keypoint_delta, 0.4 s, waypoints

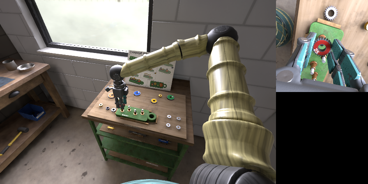R -108 571 565, 0 100 0, 27 0 96, 36. Base. Head -29 40. Camera 676, 0 64 77, 100 0 0

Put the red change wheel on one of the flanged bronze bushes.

R501518500509500535489500465 B500500500 E500500
